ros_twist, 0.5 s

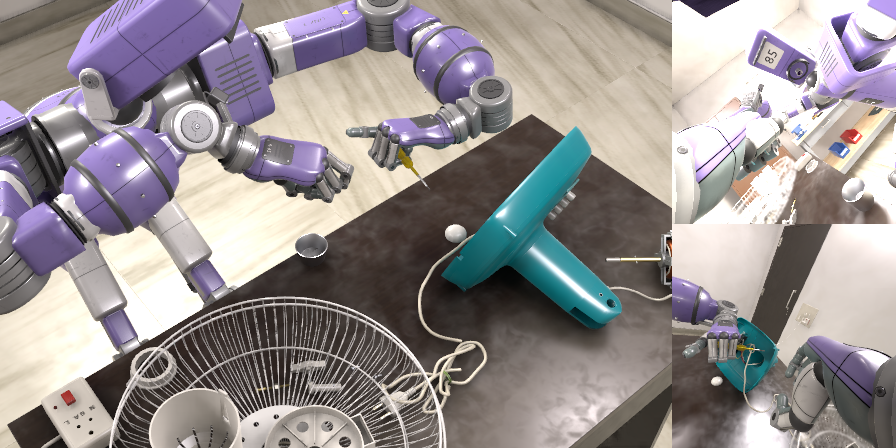R 479 141 263, 11 37 -92, 72 61 32, 16, tips 17 25 106, 17 68 107, 6 44 74, -10 40 66. L 432 267 181, -4 -70 -72, 28 68 -68, 0, tips 54 -100 78, 23 -46 56, 5 -44 52, -13 -42 47. Camera 1203 -369 1143, -55 40 -73, 61 79 -3

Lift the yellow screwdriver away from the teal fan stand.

right_twist: {linear: {x: 0.017, y: 0.049, z: 0.066}, angular: {x: 0.15, y: -0.65, z: 0.51}}
right_gripper: {position: 0.015}
right_thumb: {thumb_x: 0.000, thumb_y: 0.000, thumb_z: 0.000}
right_index: {index_x: 0.000, index_y: 0.000, index_z: 0.000}
right_middle: {middle_x: 0.000, middle_y: 0.000, middle_z: 0.000}
right_ring: {ring_x: 0.000, ring_y: 0.000, ring_z: 0.000}
left_twist: {linear: {x: 0.021, y: -0.121, z: 0.054}, angular: {x: 0.30, y: -0.30, z: -0.42}}
left_gripper: {position: 0.000}
left_thumb: {thumb_x: 0.000, thumb_y: 0.000, thumb_z: 0.000}
left_index: {index_x: 0.000, index_y: 0.000, index_z: 0.000}
left_middle: {middle_x: 0.000, middle_y: 0.000, middle_z: 0.000}
left_ring: {ring_x: 0.000, ring_y: 0.000, ring_z: 0.000}
